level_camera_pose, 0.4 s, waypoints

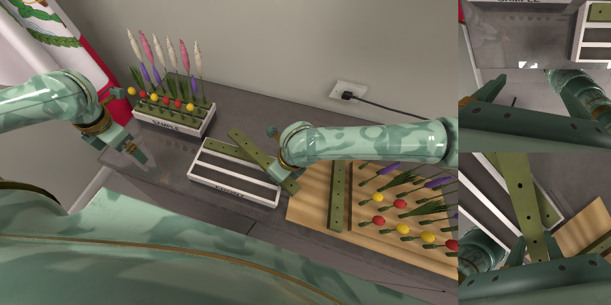R 153 519 229, 1 99 13, 73 -10 67, 38. L -284 437 264, 3 100 6, 85 0 -53, 110. Base. Camera 640, 0 86 50, 100 0 0
R538630307501599513573490567038 L429609316503600506585500447110 B500500500

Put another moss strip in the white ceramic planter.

R529631310501599515550487585030
